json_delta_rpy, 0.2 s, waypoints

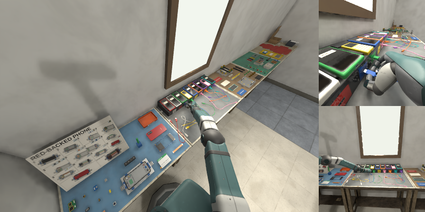R 632 605 16, -2 65 -76, 100 8 4, 4, tips 20 32 107, 19 58 108, 6 45 62. Base. Head 52 50. Camera -12 234 825, 40 51 -77, 79 -62 0

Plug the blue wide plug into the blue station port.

{"arm": {"position": {"x": -0.5, "y": 0.8, "z": 1.5}, "rotation": {"roll": 0.0, "pitch": -0.1, "yaw": -0.1}, "grip": 0.00, "thumb": {"thumb_x": 0.5, "thumb_y": 9.3, "thumb_z": -4.2}, "index": {"index_x": 1.6, "index_y": -10.7, "index_z": -6.2}, "middle": {"middle_x": 0.0, "middle_y": 0.0, "middle_z": 0.1}}}
